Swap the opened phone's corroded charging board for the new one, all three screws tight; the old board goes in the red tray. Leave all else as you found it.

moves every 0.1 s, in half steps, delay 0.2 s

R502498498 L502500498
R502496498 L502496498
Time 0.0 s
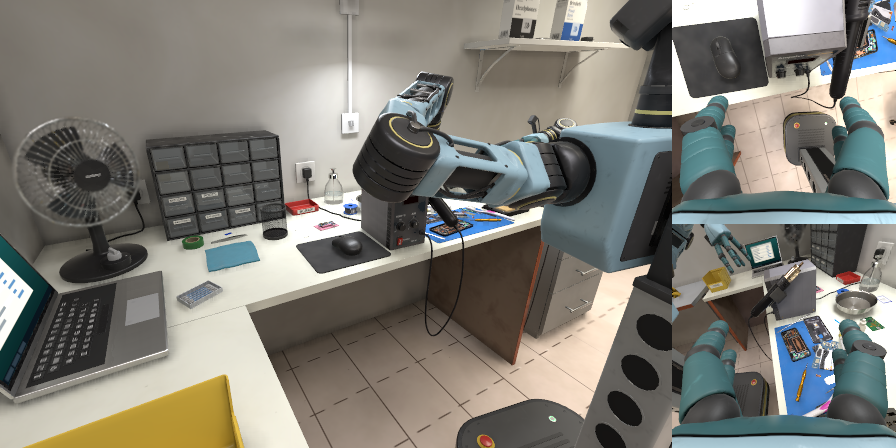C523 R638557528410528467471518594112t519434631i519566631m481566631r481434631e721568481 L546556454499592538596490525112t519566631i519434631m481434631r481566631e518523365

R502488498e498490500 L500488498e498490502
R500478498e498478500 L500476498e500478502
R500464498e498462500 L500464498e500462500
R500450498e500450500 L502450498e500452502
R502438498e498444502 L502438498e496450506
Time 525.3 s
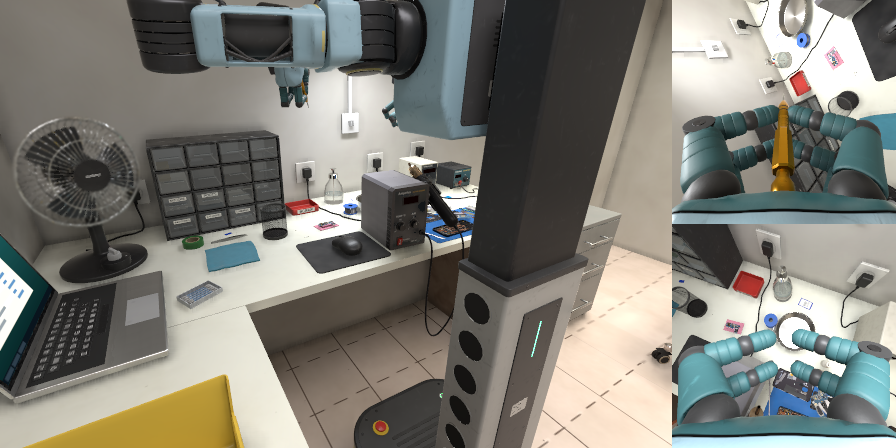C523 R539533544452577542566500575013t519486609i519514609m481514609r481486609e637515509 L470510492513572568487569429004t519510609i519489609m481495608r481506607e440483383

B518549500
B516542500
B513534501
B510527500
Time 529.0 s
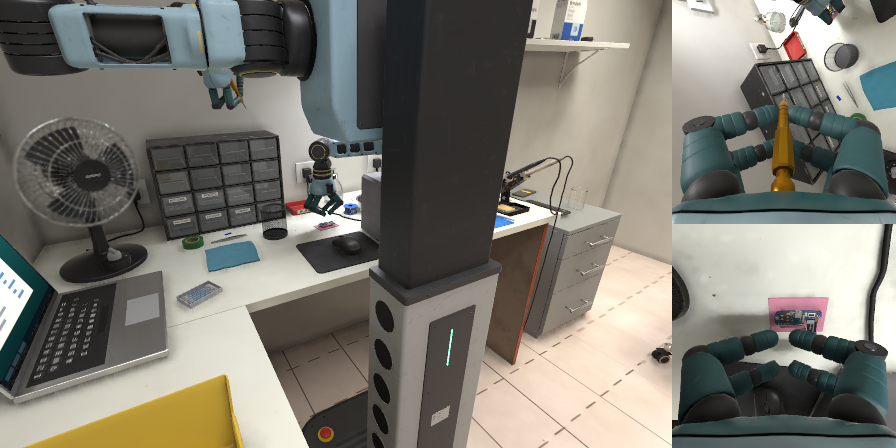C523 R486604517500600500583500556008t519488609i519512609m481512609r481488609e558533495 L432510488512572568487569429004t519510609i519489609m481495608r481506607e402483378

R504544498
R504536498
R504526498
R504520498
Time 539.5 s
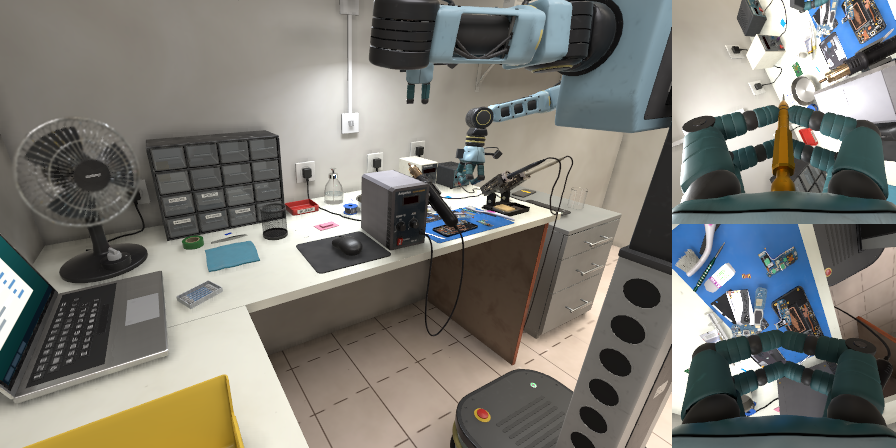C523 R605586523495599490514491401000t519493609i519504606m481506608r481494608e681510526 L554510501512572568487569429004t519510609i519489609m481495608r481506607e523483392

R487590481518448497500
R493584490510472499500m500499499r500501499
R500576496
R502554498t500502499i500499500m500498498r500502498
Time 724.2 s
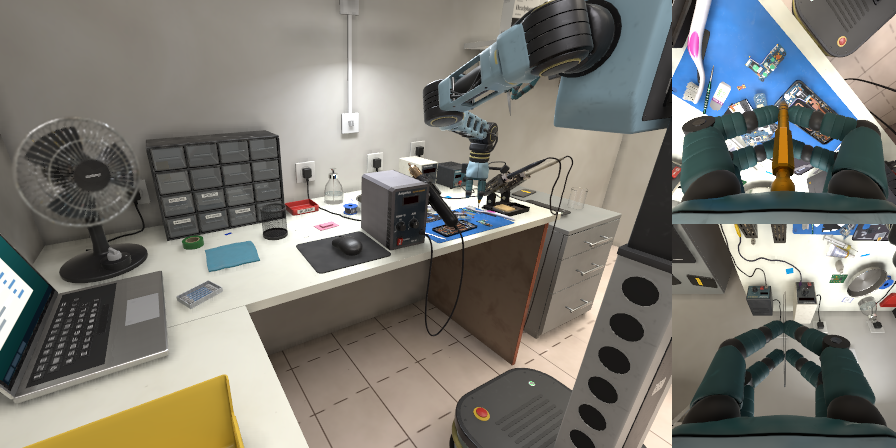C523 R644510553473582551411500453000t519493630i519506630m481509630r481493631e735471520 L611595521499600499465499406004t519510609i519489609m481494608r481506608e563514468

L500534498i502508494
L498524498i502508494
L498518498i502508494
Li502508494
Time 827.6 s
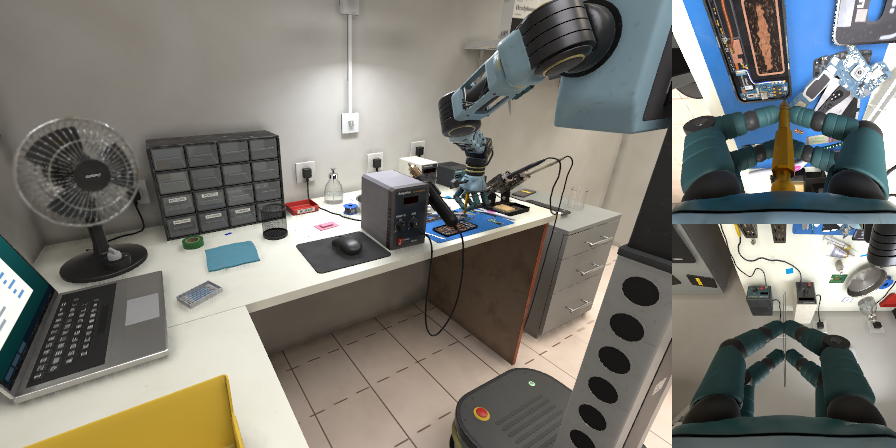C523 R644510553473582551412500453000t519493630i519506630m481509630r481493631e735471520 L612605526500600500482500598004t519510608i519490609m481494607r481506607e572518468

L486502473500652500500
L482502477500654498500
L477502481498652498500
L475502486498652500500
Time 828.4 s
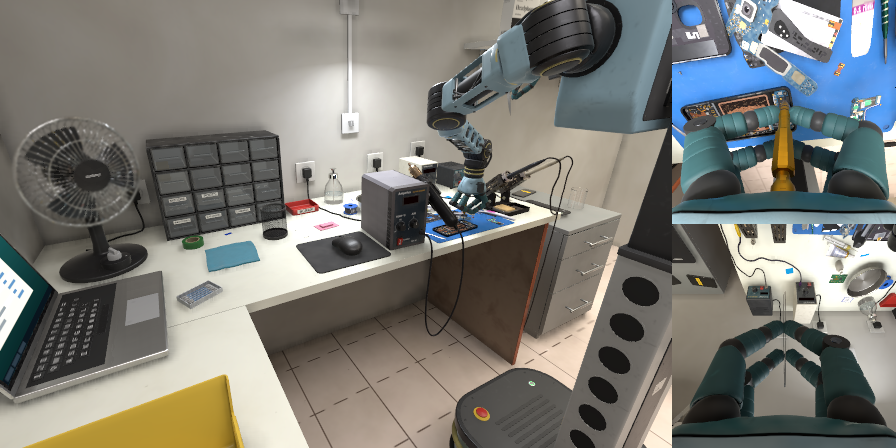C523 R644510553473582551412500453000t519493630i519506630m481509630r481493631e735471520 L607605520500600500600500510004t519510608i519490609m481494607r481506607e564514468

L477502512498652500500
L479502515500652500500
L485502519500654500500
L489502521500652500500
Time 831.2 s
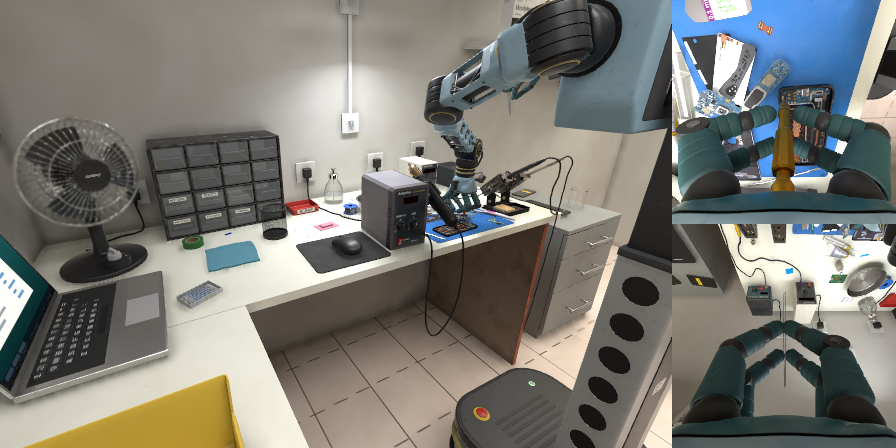C523 R644510553473582551412500453000t519493630i519506630m481509630r481493631e735471520 L602605522500600500560500420013t519515609i519486609m481486608r481513609e563512469

L521504485500346500500
L523502490500348500500r500501500
L526502496498348500500
L526502502498348500500
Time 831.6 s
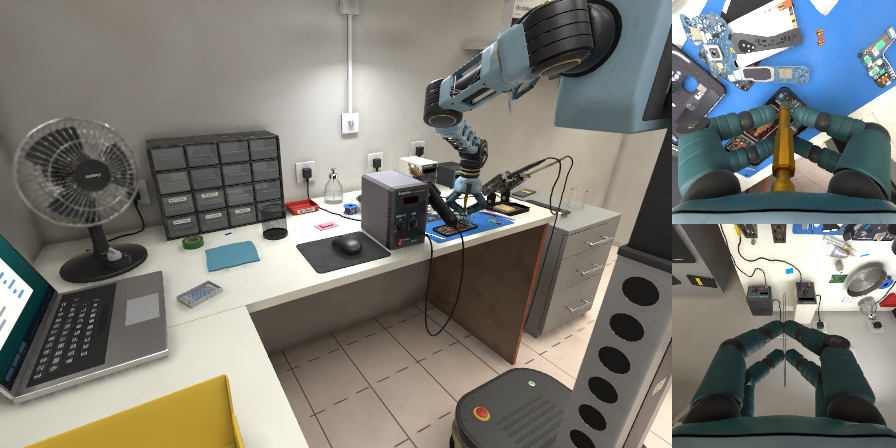C523 R644510553473582551411500453000t519493630i519506630m481509630r481493631e735471520 L606605520500600501600500490013t519515609i519486609m481486609r481514609e563513468

L522502507498348500500
L521504511500348500500
L517502515500348500500
L511502519500346500500
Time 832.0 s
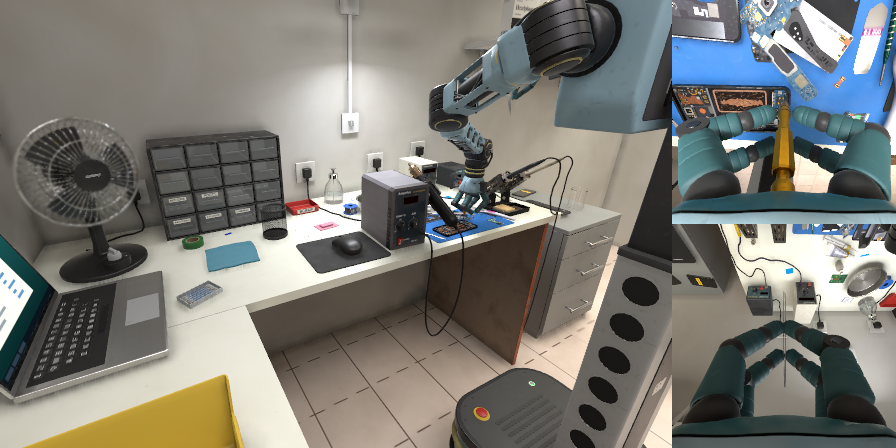C523 R644510553473582551411500453000t519493630i519506630m481509630r481493631e735471520 L610605521500600500575500567013t519515609i519486609m481486609r481515609e567516468

L507502522500346500500
L501502522500346500500
L497504522500348500500
L491502523500348500500
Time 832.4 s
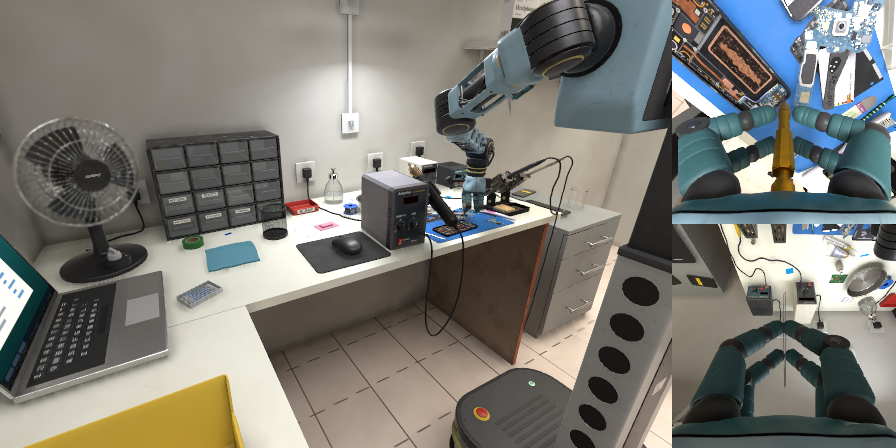C523 R644510553473582551411500453000t519493630i519506630m481509630r481493631e735471520 L611605525500600500501500600013t519515609i519486609m481486609r481515609e571518468

L487502519500348500500
L483502517500348500500
L479502513500348500500
L475502510502346500500
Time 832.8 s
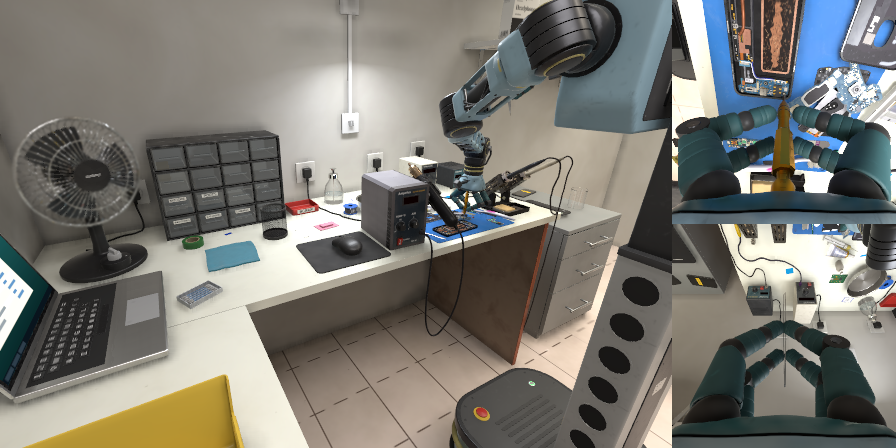C523 R644510553473582551411500453000t519493630i519506630m481509630r481493631e735471520 L610605529500600499427500568013t519515609i519486609m481486609r481515609e574520468

L472504504502346500500
L474502498502354500500
L480502495500394500500
L488502495500438500500
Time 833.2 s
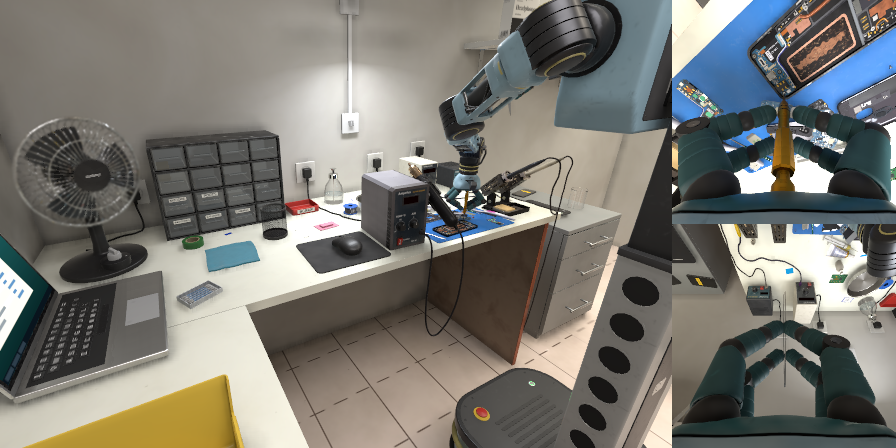C523 R644510553473582551412500453000t519493630i519506630m481509630r481493631e735471520 L607605530500600500400500503013t519515609i519486609m481486609r481515609e574521467

hold
hold
hold
hold
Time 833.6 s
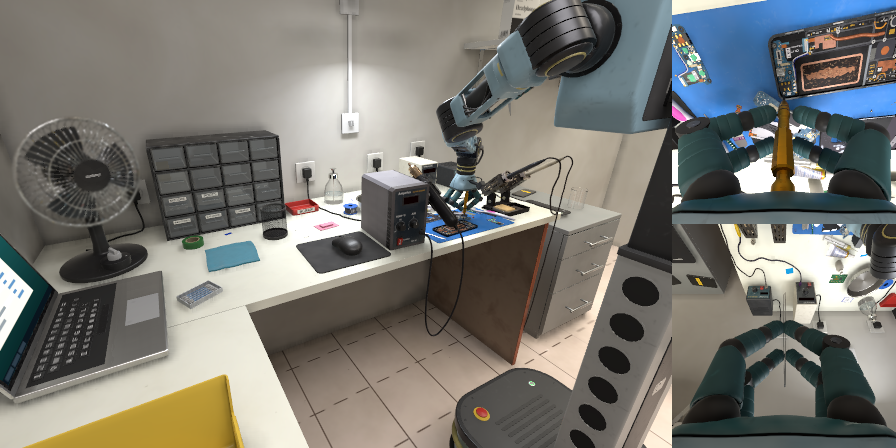C523 R644510553473582551412500453000t519493630i519506630m481509630r481493631e735471520 L605605530500600500406500467013t519515609i519486609m481486609r481515609e573522466

Lt500495500i500505500m500505500r500495500
L498502498500502500500
L498502498500504500500i500505500m500505500r500495500
Lt500501500i500500499m500505500r500495500
L500502498502504500500t500501500i500499499m500505500r500495500
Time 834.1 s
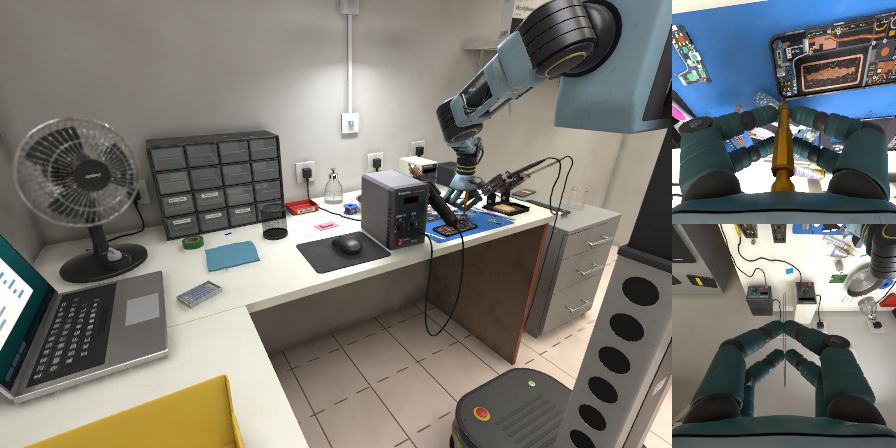C523 R644510553473582551411500453000t519493630i519506630m481509630r481493631e735471520 L605605530500600500406500467007t519512609i519488609m481489609r481512609e573522466

L502502498502512500500m500505500r500495500
L508502497502548500500t500498499i500503499m500501499r500499499
L514502499500592500500t500496497i500507496m500503496r500497496
L520502497500628500500t500494496i500510494m500506494r500494494
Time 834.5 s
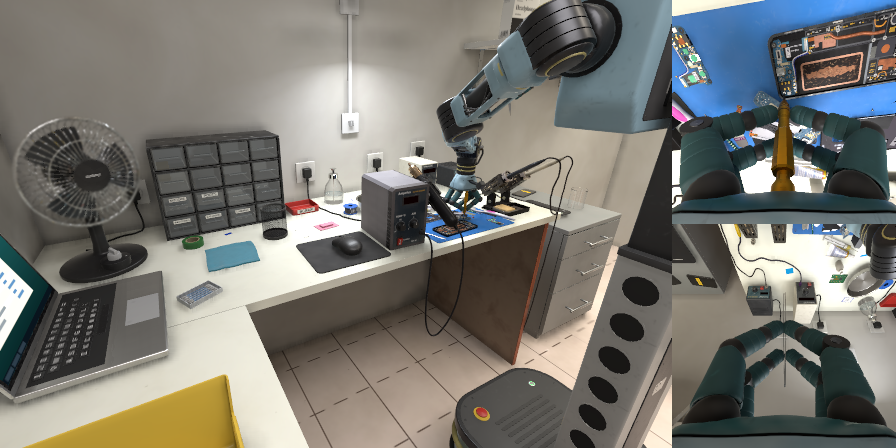C523 R644510553473582551411500453000t519493630i519506630m481509630r481493631e735471520 L605605530500600500404500471009t519512609i519487609m481494610r481507610e573522467

L524502492500644500500m500507494r500493494
L523502488502650500500t500495497i500509494
L521502483502652500500t500495497
L517502479502652500500
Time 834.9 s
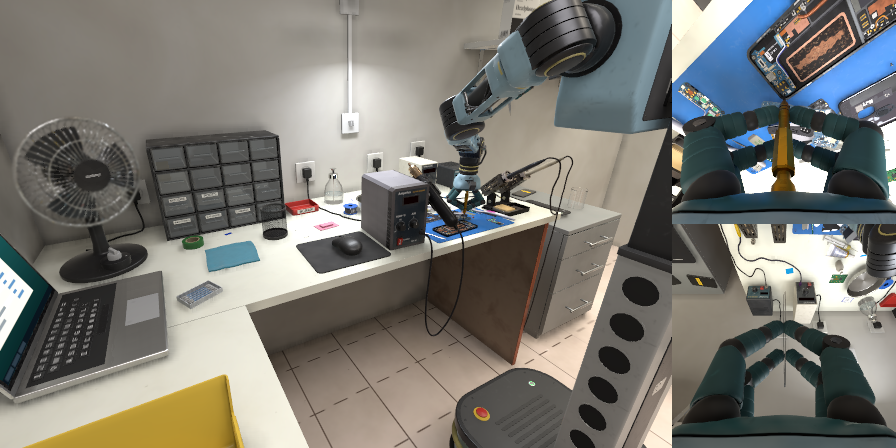C523 R644510553473582551411500453000t519493630i519506630m481509630r481493631e735471520 L608605530500600499403501525005t519511608i519490609m481495607r481506607e575521468

L512502475502652500500
L506502474500652500500
L502502472500652500500
L498502472500652500500
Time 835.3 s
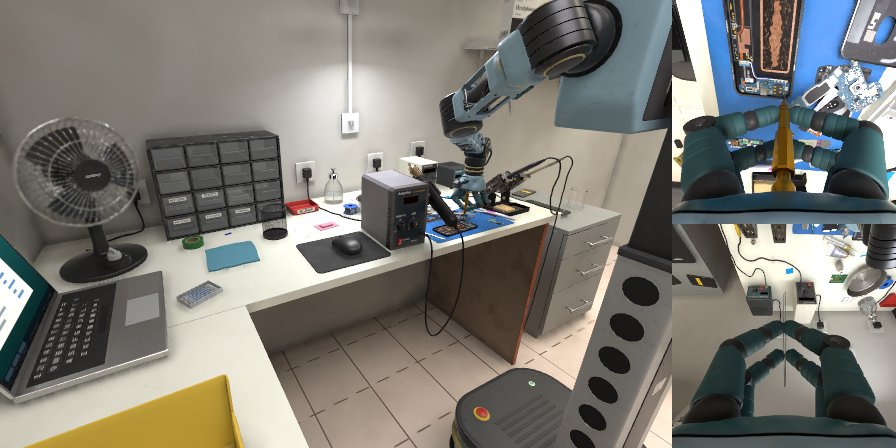C523 R644510553473582551412500453000t519493630i519506630m481509630r481493631e735471520 L611605527500600500462500593004t519510608i519490609m481495607r481506607e573519468

L492502472500652500500
L486502473500652500500
L482502477500654500500
L479502481500654498500
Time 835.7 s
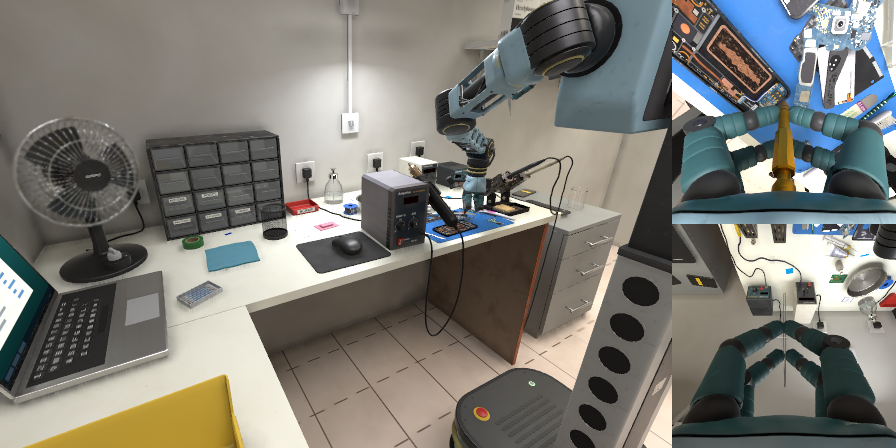C523 R644510553473582551412500453000t519493630i519506630m481509630r481493631e735471520 L611605524500600500533500595004t519510608i519490609m481495607r481506607e570518468

L475502486498652498500
L473502490498652500500
L474502494500652500500
L474502500500652500500
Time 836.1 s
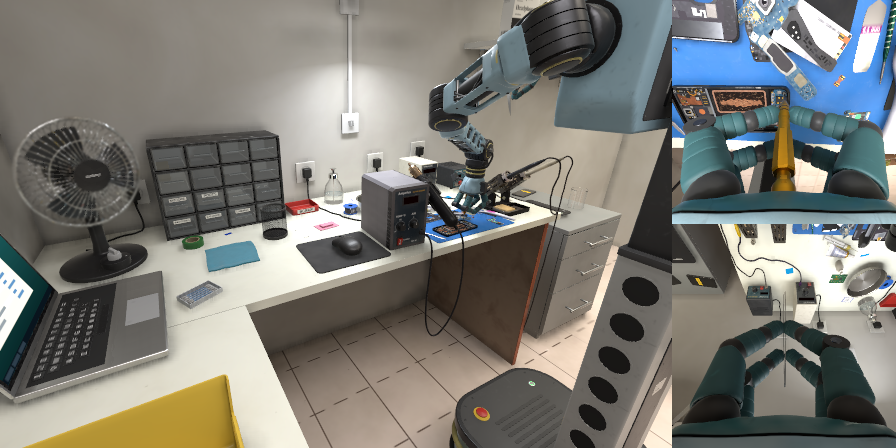C523 R644510553473582551412500453000t519493630i519506630m481509630r481493631e735471520 L608605521500600500592500539004t519510608i519490609m481495607r481506607e565515468

L472502506500652500500
L477502512500652500500
L479502515500652500500
L483502519500654500500
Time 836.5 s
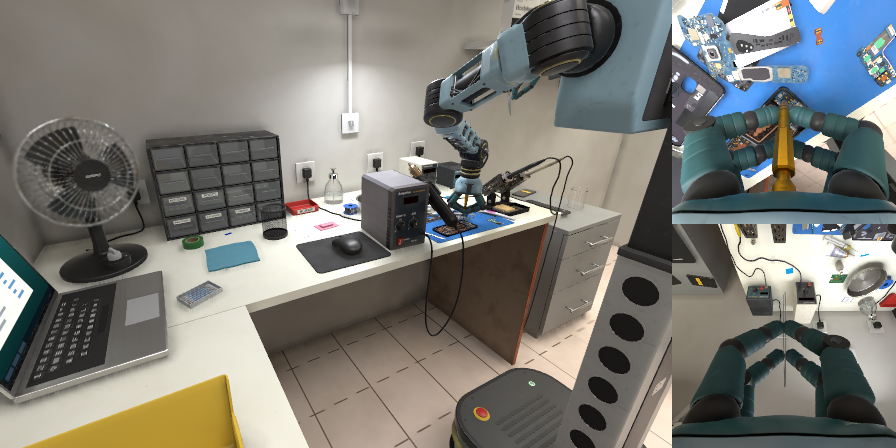C523 R644510553473582551412500453000t519493630i519506630m481509630r481493631e735471520 L604605521500600501587500450004t519510608i519490609m481495607r481506607e563512468

L487502521500652500500
L493502522500652500500
L497502522500644502500
L501502516500608502500
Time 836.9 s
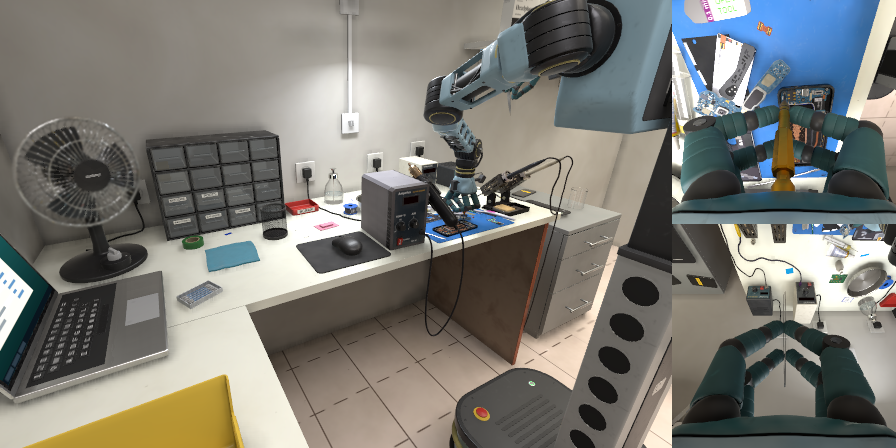C523 R644510553473582551411500453000t519493630i519506630m481509630r481493631e735471520 L602605524501600500522500402004t519510608i519490609m481495607r481506607e565511469

hold
hold
hold
hold
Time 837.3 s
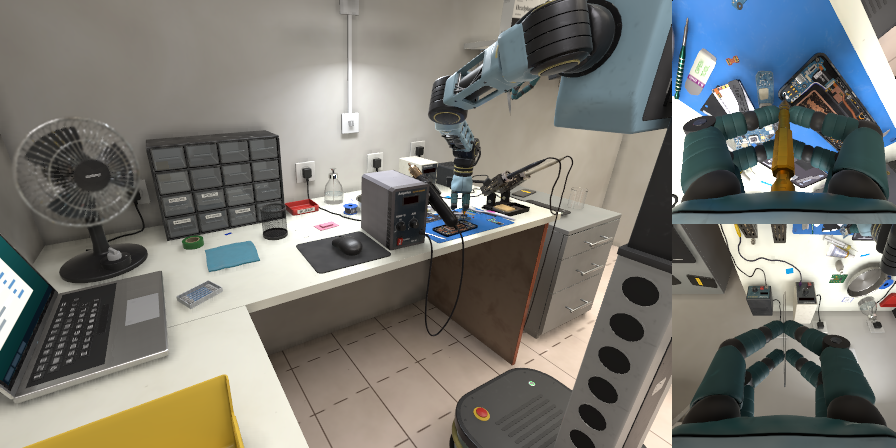C523 R644510553473582551411500453000t519493630i519506630m481509630r481493631e735471520 L602605527500600500467500406004t519510608i519490609m481495607r481506607e567511470

hold
L500498498500500500500
hold
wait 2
L498502496t500497498i500506496m500504497r500496497
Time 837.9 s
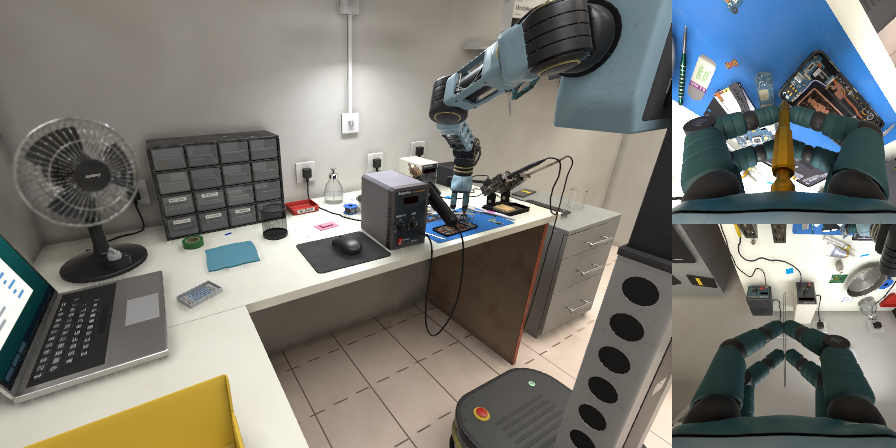C523 R644510553473582551412500453000t519493630i519506630m481509630r481493631e735471520 L602605527500600500465500406004t519510608i519490609m481495607r481506607e567511470

L498504496500498500500t500499500i500501500m500501500r500499500
Lt500502500i500498500m500498500r500502500
L498504494500488500500t500504500i500496500m500495500r500505500
L497504488500452500500i500496499
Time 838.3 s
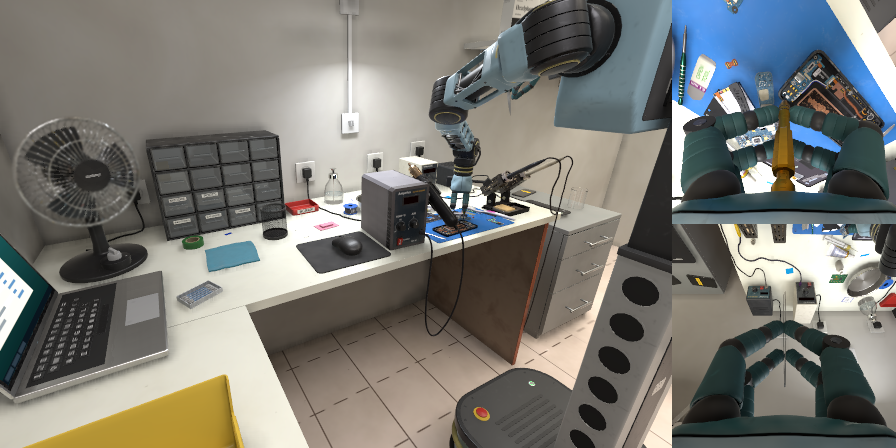C523 R644510553473582551411500453000t519493630i519506630m481509630r481493631e735471520 L602605527501600500466500406006t519511609i519489610m481494608r481507608e567511470

L497504480500408502500
L498502474500372502500i500499500m500496500r500504500
L502502472500356502500m500496501r500503501
L506502474500350500500r500503501
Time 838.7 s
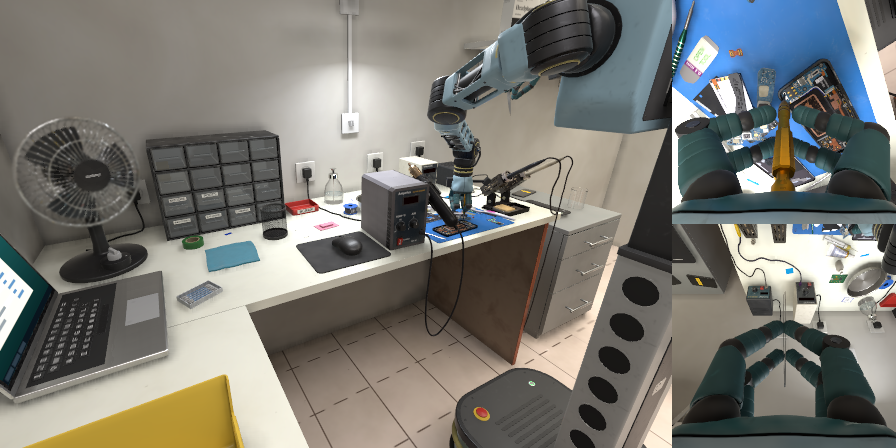C523 R644510553473582551412500453000t519493630i519506630m481509630r481493631e735471520 L602606526500600500494500400013t519515609i519485609m481490608r481511608e566511470

L512504475500348500500
L517504479500346500500
L521502481500346500500m500499501
L521502487500348500500
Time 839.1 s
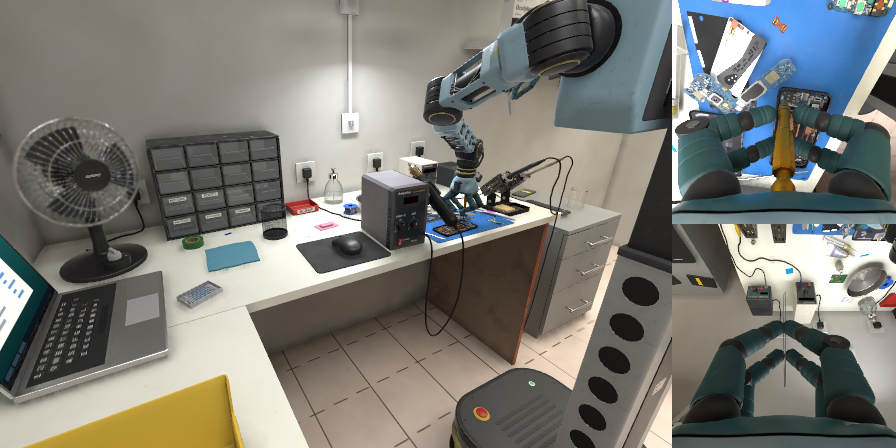C523 R644510553473582551412500453000t519493630i519506630m481509630r481493631e735471520 L603605522500600500575500434013t519515609i519485609m481486608r481514608e563512468

L523502490500348500500
L524502496498348500500
L526504502498348500500
L522502507498348500500
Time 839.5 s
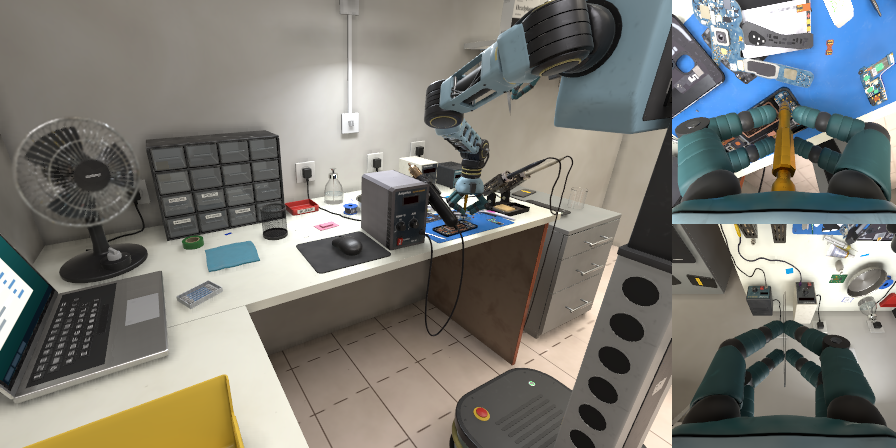C523 R644510553473582551411500453000t519493630i519506630m481509630r481493631e735471520 L607605520500600500599500511013t519515609i519486609m481486609r481514608e564514468

L521504513500348500500
L517502515500346500500
L511504519500346500500
L507502522500346500500
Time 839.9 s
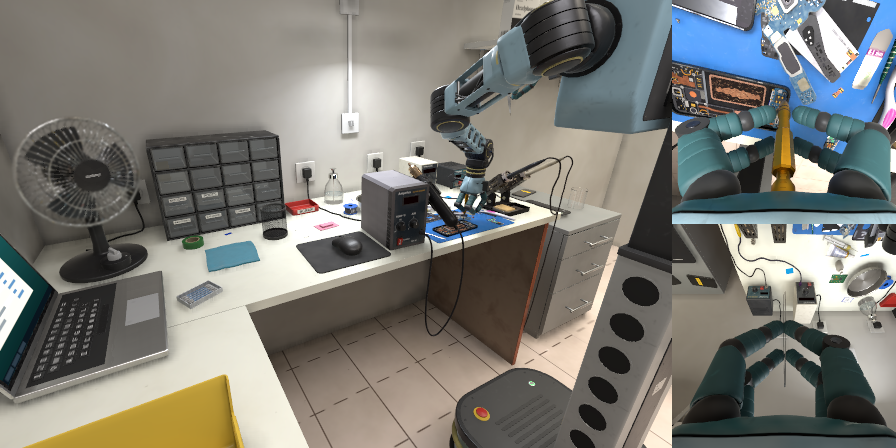C523 R644510553473582551411500453000t519493630i519506630m481509630r481493631e735471520 L610605522500600500559500580013t519515609i519486609m481486609r481514608e568517468

L502502524500348500500
L497504522500348500500
L491502523500348500500
L485502519500348500500
